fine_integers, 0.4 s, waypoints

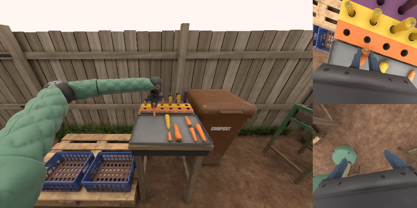R 425 -606 294, 0 0 -100, 0 -100 0, 110. L 860 191 102, 26 13 -96, 31 -95 -4, 22. Base. Head 12 27. Camera 148 17 499, 87 19 -46, 21 -98 0
42545,-60580,29436,-31393,4,36,11000,85986,19112,10209,-29854,-4686,-4284,2217,0,0,0,2126,4732

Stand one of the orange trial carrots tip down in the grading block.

42545,-60577,29428,-31399,4,36,11000,87692,19607,13594,-28233,-5114,-8552,1768,-2,1,-1,2120,4733
